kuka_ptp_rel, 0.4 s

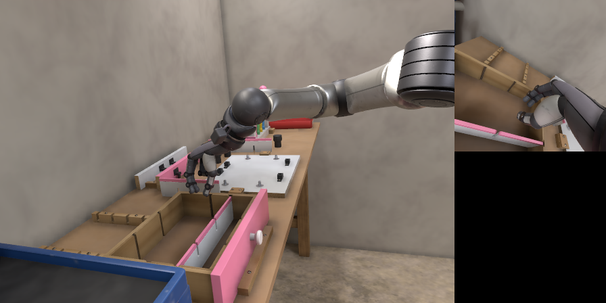R joints 111 129 71 129 -141 -80 87, 288 -512 892, 23 -2 -97, 17 -98 6, 19, tips 12 24 104, 19 56 106, 5 55 106, -9 34 55. Torso joints 721. Base. Camera 637 -6 1135, -63 -73 -27, -74 67 -10

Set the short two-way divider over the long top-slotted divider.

PTP_REL {A1 3.41, A2 -4.72, A3 -0.53, A4 -14.70, A5 -2.67, A6 -10.70, A7 12.14}
GRIP(19.8)
